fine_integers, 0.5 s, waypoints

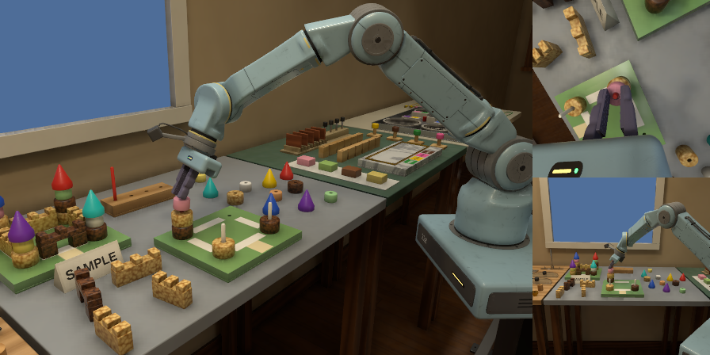R 751 47 121, 42 27 -86, 56 -83 1, 16. Camera 609 892 439, -4 -94 -33, -100 4 1
75066,4677,12064,-27739,-8551,-7547,1644

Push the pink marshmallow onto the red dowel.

75045,4770,11377,-27760,-8561,-7495,1643
